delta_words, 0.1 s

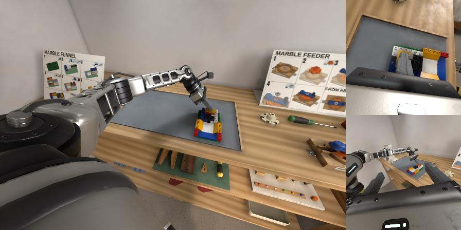R 380 104 15, -60 10 79, 80 -1 60, 110. L 185 374 501, 66 73 -18, -27 0 -96, 0. Base. Head 43 40. Camera 1238, 0 64 77, 100 0 0

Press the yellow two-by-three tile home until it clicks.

R right 1 away 1 tipaway 0 L left 1 down 16 near 2 tipleft 2 B500500500 E499500
